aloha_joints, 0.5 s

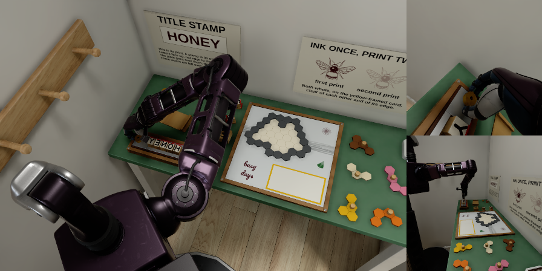R joints 107 51 -136 115 55 -24 45, 473 -147 42, 0 -1 -100, 76 66 0, 29, tips 13 18 105, 20 60 105, 6 60 105, -8 34 54, -18 33 49. Torso joints 673. Base. Camera -216 -122 980, 51 -19 -84, -49 -87 -10
[1.868, 0.893, -2.378, 2.007, 0.954, -0.419, 0.779, 0.36, 0.013, 0.018, 0.105, 0.020, 0.060, 0.105, 0.006, 0.060, 0.105, -0.008, 0.034, 0.054, -0.018, 0.033, 0.049, 0.673, 0.000, 0.000, 0.000]

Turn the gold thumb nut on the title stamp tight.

[1.834, 0.881, -2.342, 1.843, 1.906, -0.374, -0.454, 0.37, 0.012, 0.018, 0.104, 0.020, 0.060, 0.105, 0.006, 0.061, 0.105, -0.008, 0.034, 0.055, -0.017, 0.033, 0.050, 0.674, 0.000, 0.000, 0.000]
